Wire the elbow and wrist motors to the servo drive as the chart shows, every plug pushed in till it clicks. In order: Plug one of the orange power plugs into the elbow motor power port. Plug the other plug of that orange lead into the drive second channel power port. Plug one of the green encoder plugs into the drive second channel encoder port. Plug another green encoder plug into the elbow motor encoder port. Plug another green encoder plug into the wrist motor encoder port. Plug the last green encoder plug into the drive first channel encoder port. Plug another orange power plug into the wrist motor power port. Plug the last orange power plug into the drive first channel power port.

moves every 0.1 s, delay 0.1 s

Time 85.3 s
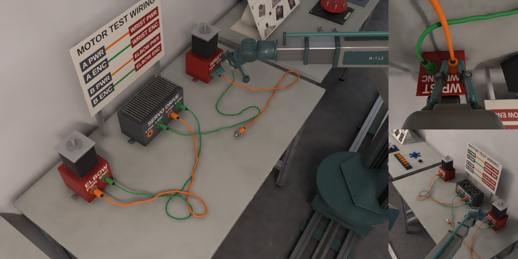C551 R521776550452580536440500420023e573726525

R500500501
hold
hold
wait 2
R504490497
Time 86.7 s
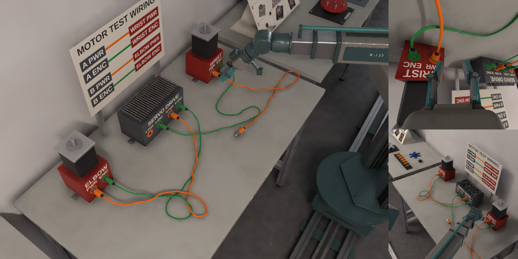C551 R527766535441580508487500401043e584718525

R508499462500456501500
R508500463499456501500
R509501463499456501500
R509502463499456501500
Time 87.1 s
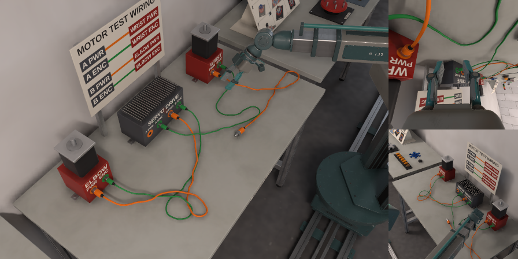C551 R530766523443580479535500406043e586718529

R510503463499456501500
R510505463499456500500
R510506463499456500500
R510507463499456500500
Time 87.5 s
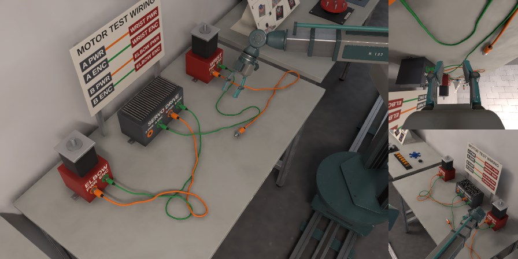C551 R533767511460579454575501434043e581719531

R510508464498456500500
R511508464499456500500
R511509465499456499500
R511509465499456499500
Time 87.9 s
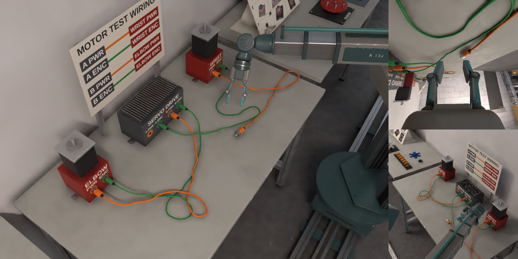C551 R536769499486579440598501478043e570721529

R510509467499458499500
R509507472499464500500
R507506478499471500500
R505504485499480500500
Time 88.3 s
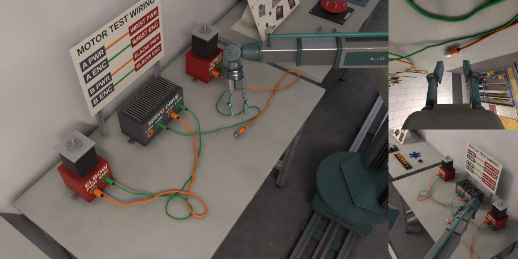C551 R539772489514578439597500523043e557724521

R503503490500486499500
R502502493500491499500
hold
hold
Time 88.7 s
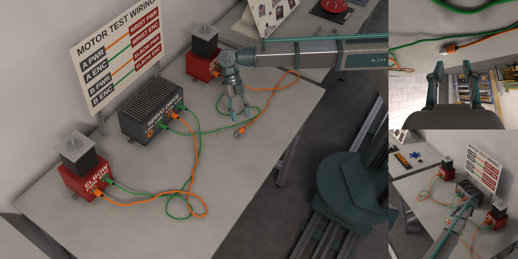C551 R541773485524578442592500539043e552725516

R501500499500499500500
hold
R500500500
hold
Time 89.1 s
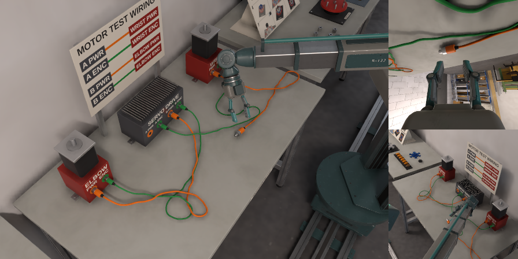C551 R541773485525578443592500540043e551726515

hold
R501500500500505500500
R502500499500512500500
R504500498500522500500
R506500498500530500500
R507500498500536500500
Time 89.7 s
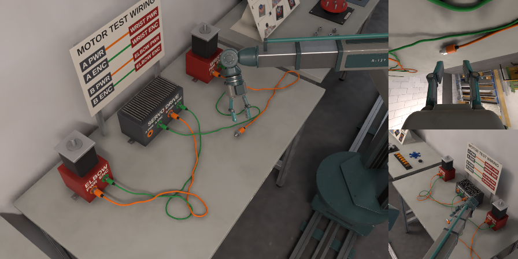C551 R541773485519578440595500530043e555726516

R507499498500539501500
R507499499500540501500
R507499499500541501500
R507500500500541500500
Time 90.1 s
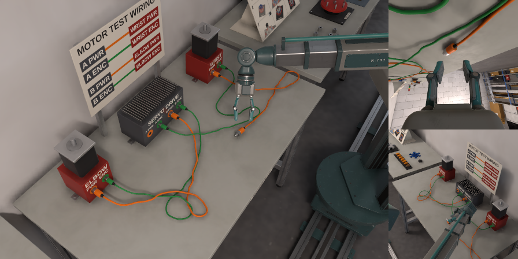C551 R543773484493578438599500488043e572725516

R507500499500540500500
R506499500500534500500
R506499500500528501500
R504499500500520501500
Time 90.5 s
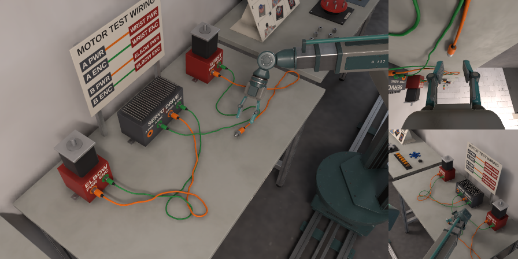C551 R546773484465578449582500443043e592724510

R503500500500514501500
R501500500500509500500
R501500500500506500500
hold
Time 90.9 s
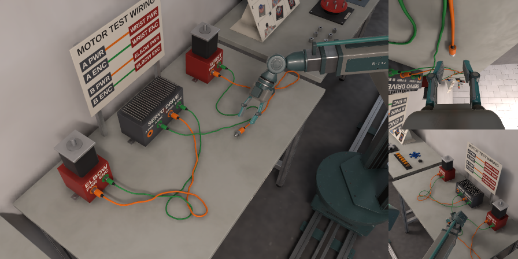C551 R547773484457578455573500431043e596724508

hold
R500500500
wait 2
R494510495500501500494
R489520490500502500500
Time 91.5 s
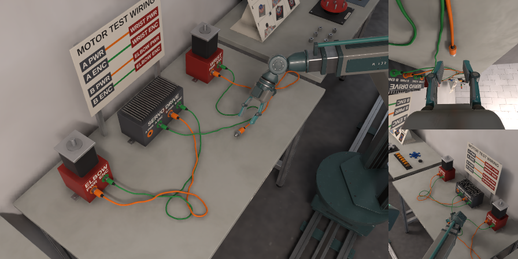C551 R547773484456578456571500429043e597724507

R487530488
R489532489500502500500
R493526493
R496518496
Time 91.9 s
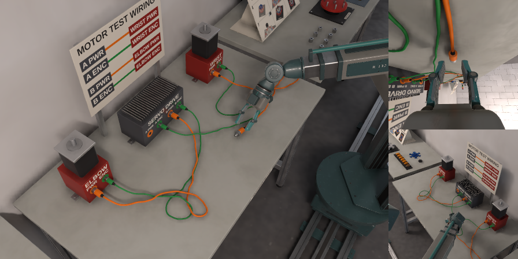C551 R543781480455578457569500428037e593731504

hold
R500504499
hold
R500501500500500500463
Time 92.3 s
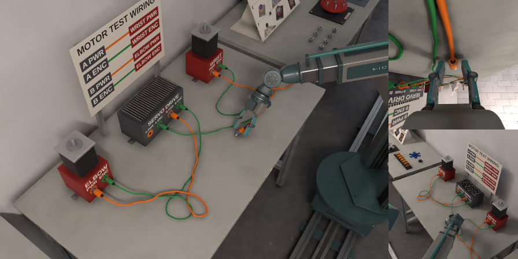C551 R542785479454578457569500427037e592735503

hold
hold
R500500500
hold
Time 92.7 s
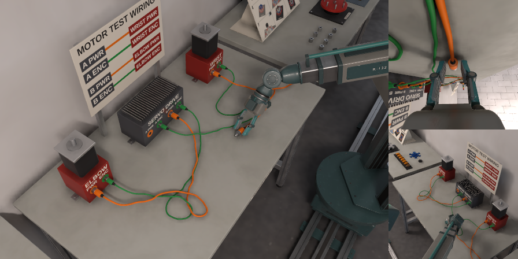C551 R542786479454578457569500427028e592735503

hold
hold
hold
hold
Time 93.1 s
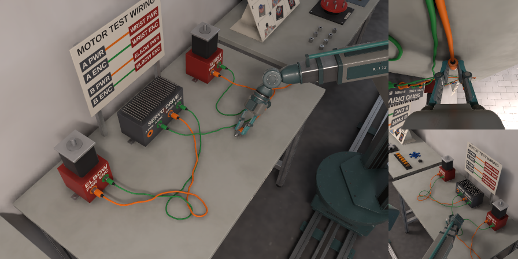C551 R542786479454578457569500427019e592735503

hold
R499488500
R496476498500502500500
R481468492500511500500
R463467485500522500500
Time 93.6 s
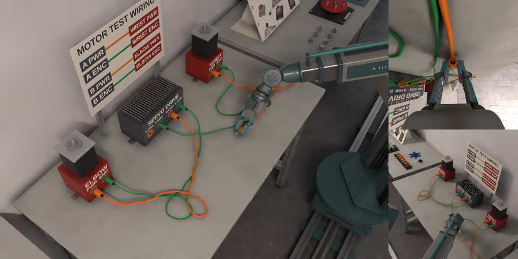C551 R542783479454578457568500427019e592732503

R446475478500532500500
R435483473500539500500
R430490471500542501500
R429493470500543501500
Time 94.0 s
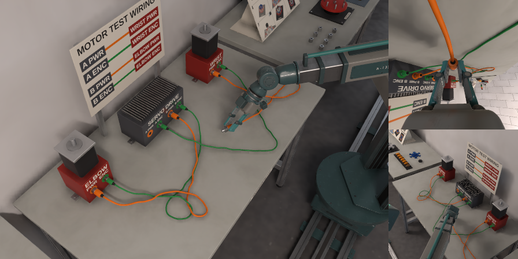C551 R527774474445579473543500410019e583725491

R429493470500543502500
R429493470500544501500
R429493470500544501500
R430495471500544501500
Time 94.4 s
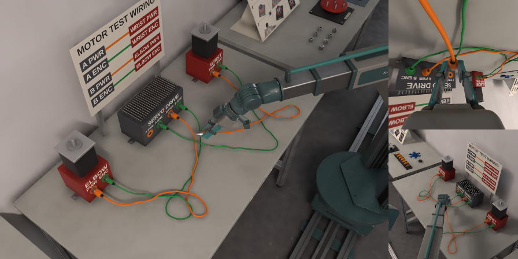C551 R504772464439579502497500400019e563724468

R431499475500541501500
R436505481500537501500
R448513492500526501500
R462518502500515501500
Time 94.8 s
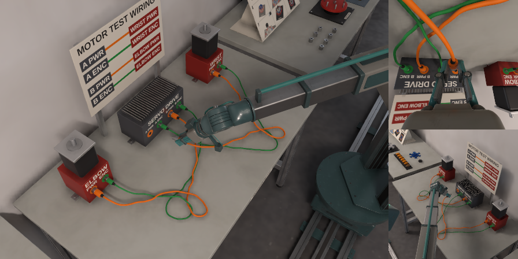C551 R481772456446579530452501412019e536724446

R475516508
R483510509
R489504507
R493502505
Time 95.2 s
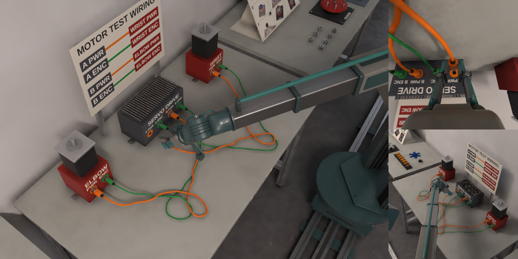C551 R471777457450578537441500419019e523729443

hold
hold
hold
hold
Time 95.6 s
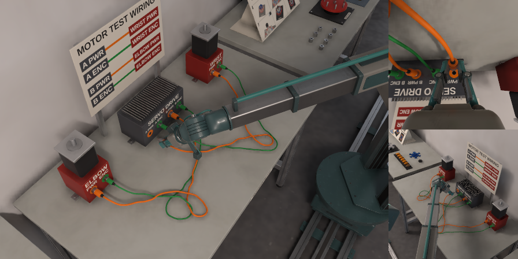C551 R469777458450578537441500419019e521729445

R496498503
R493497505
R489497508
R487497509499501500500
R486497509
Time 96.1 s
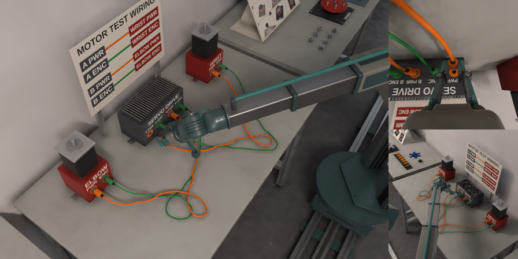C551 R467777460450578537441500419019e520729446

R486497510
R487498509
R488499509
R489499508
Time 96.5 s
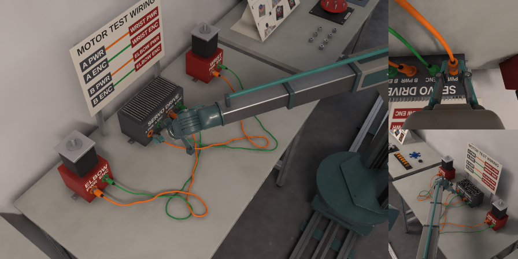C551 R463776463450579536441499420019e515728448

R490500507
R490500507
R489500508
R489500508
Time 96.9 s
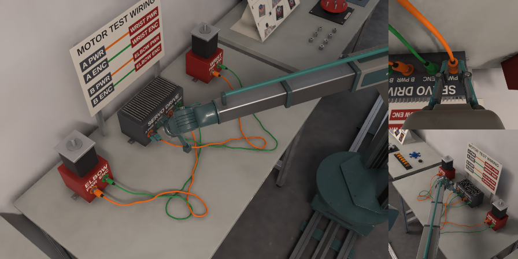C551 R460776464451579536440499420019e512728450

R488500508
R488500508
hold
R492500506
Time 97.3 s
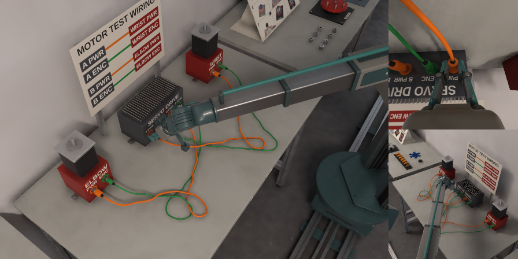C551 R459776465451580536440500420019e510728451

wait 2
R497500502
R502500499
R503500498
hold
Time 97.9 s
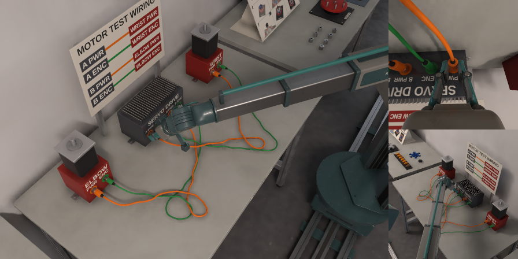C551 R459776465451579536440499420019e511728451

hold
R501500501501500500518
R500500501
hold
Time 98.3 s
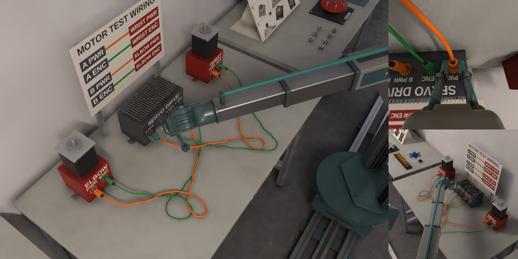C551 R459776465450579536441499419019e512728451

hold
R500500500
hold
hold
hold
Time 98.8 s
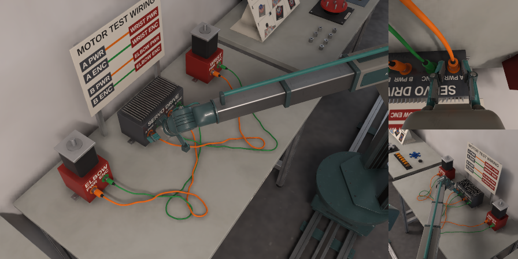C551 R459776465450578537441500419037e512728451

hold
R504489497
R509477493500500500511
R519461486
R528451480500500499526
R536445475
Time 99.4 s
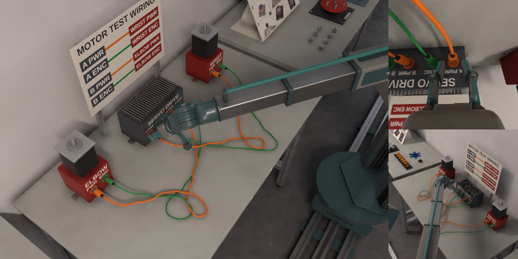C551 R462770463450578537441500419041e514723449

R539445473500501500518
R534454476
R526466482
R515479489500500500500
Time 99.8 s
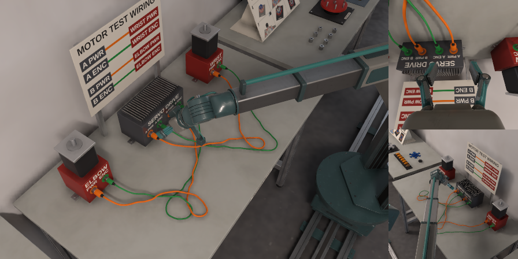C551 R473752455450579537440500420070e525707442

R508490494
hold
hold
R500500500
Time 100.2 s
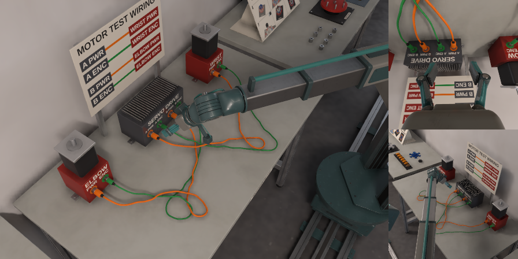C551 R477747452450579537440500420070e529703440

hold
hold
hold
hold
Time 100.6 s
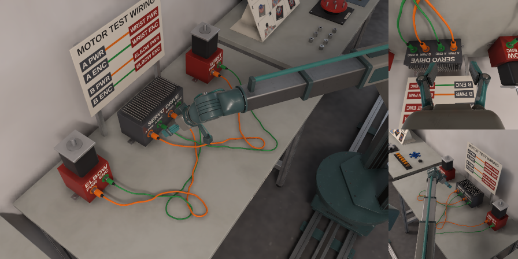C551 R477747452450579537440500420070e529703440

hold
hold
hold
